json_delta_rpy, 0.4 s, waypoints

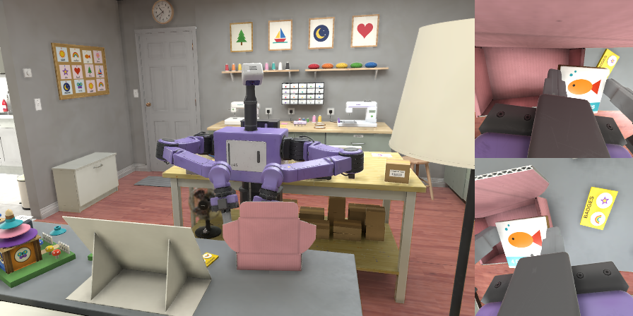R 547 71 900, 28 24 -93, 23 -96 -18, 0. L 537 187 902, 35 -14 -92, 11 -98 19, 0. Base. Camera 1621 514 1465, -91 -34 -25, -34 94 -2

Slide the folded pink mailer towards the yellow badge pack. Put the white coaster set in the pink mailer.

{"right": {"position": {"x": -20.6, "y": 87.1, "z": -1.4}, "rotation": {"roll": 1.0, "pitch": -0.3, "yaw": 6.6}}, "left": {"position": {"x": -30.8, "y": 77.0, "z": -1.7}, "rotation": {"roll": -0.5, "pitch": 0.3, "yaw": 5.8}}}
